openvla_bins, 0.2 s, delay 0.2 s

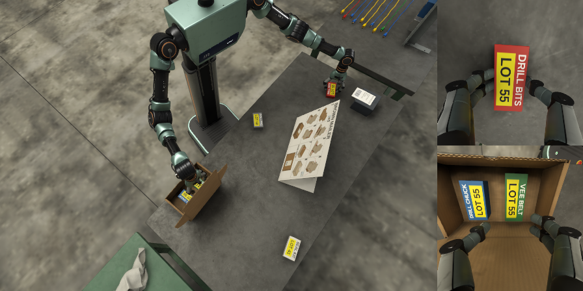R -103 195 1197, 14 41 90, 56 -79 27, 67, tips 0 -43 145, 12 42 147, -12 41 147. L 710 -355 1508, 2 55 83, -97 -20 15, 44, tips 0 31 145, 12 -31 146, -12 -31 146. Base. Camera 2093, -6 -40 -91

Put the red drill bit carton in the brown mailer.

128 128 128 128 128 128 136 128 128 128 128 128 128 128 128 128 117 129 115 127 119 107 60 128 128 128 128 128 128 128 128 128 128 128 128
